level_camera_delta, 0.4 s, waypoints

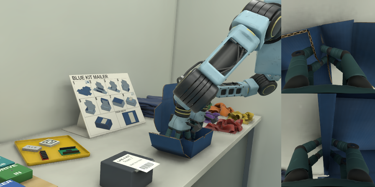R 252 370 1261, -23 97 9, -51 -5 -86, 3, tips 19 -15 128, 19 5 124, -19 3 130, -19 -16 129. L 158 362 1058, -10 99 8, -72 -2 -69, 0, tips 17 -12 120, 19 -25 132, -19 -6 126, -19 8 127. Base. Camera 392, 1 15 99, 100 -6 0

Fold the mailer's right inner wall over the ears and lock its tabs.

R500505500513501491497t500520490i500481488m500462467r500535478 L500500500500500500500t500488489i500520494m500512494r500487493 B500500500
